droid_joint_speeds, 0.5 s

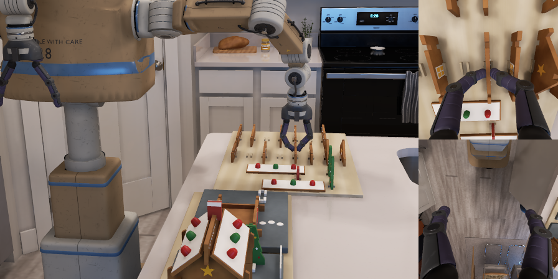R joints 126 -13 -106 79 -73 39 92, 347 8 290, 0 0 -100, 0 100 0, 126, tips 0 -74 146, 0 74 147. L joints 110 70 108 94 45 6 15, -84 654 46, -14 0 -99, 1 100 0, 2, tips 0 10 145, 0 -9 146. Torso joints 652. Base. Camera 1588 616 604, -94 -13 -30, -13 99 -2

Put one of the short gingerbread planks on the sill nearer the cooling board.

[0.00, 0.00, 0.00, 0.00, 0.00, 0.00, 0.00, 0.00, 0.000, 0.000, 0.000, 0.000, 0.000, 0.000, 0.03, -0.10, -0.24, 0.08, 0.22, 0.02, 0.01, 1.00, 0.000, 0.000, 0.000, 0.000, 0.002, 0.000, 0.000, 0.000, 0.000, 0.000]
